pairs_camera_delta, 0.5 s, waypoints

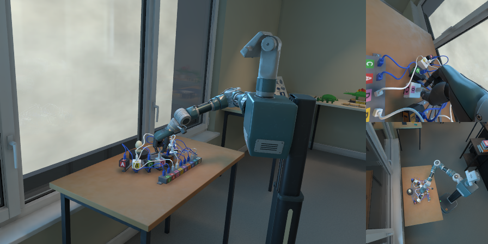R -122 155 1705, -13 88 45, -95 2 -30, 4, tips 15 34 125, 16 62 125, 6 44 75, -10 40 67, -21 39 60. Base. Camera 714, 7 -96 -26

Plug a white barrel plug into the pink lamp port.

position x=+1 y=+5 z=+1 rotation rx=+0.0 ry=+0.1 rz=-0.1 grip=-4 thumb thumb_x=+0 thumb_y=+4 thumb_z=+0 index index_x=+0 index_y=-6 index_z=+0 middle middle_x=+0 middle_y=+0 middle_z=-1 ring ring_x=+0 ring_y=+0 ring_z=-2 little little_x=+1 little_y=+0 little_z=-1 | base forward=+0 left=+0 turn_left=+0.0
